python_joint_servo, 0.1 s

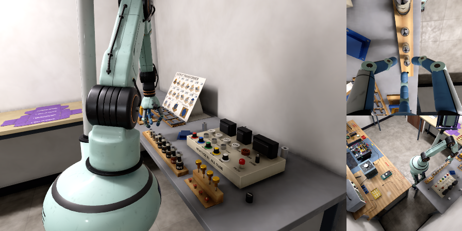R joints -60 29 115 -13 33 -75, 208 387 99, 0 -1 -100, -82 57 -1, 37, tips 0 -26 146, 23 14 147, -23 13 147. Torso joints 284. Base. Camera -104 -574 493, 39 86 -33, 90 -43 -5
arm.servo_j([-1.045, 0.514, 2.004, -0.221, 0.576, -1.311])
arm.gripper.move(0.037)
arm.move_thumb(0.000, -0.026, 0.146)
arm.move_index(0.023, 0.014, 0.147)
arm.move_middle(-0.023, 0.013, 0.147)
torso.move(0.284)
base.move(0.000, 0.000, 0.000)

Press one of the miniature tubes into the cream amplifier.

arm.servo_j([-1.069, 0.544, 1.984, -0.229, 0.562, -1.302])
arm.move_thumb(0.000, -0.027, 0.147)
arm.move_middle(-0.023, 0.013, 0.146)
